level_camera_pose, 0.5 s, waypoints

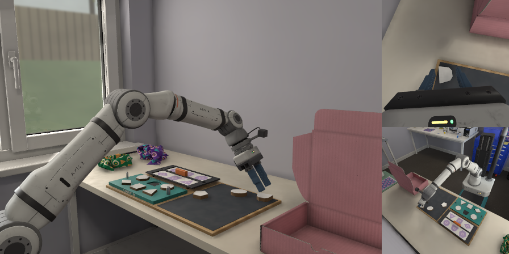R 226 357 1038, 46 84 -28, -50 -1 -87, 51. Camera 417, 0 16 99, 100 1 0
R556589510546584472450499413051

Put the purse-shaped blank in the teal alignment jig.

R557596510546584472450499414051
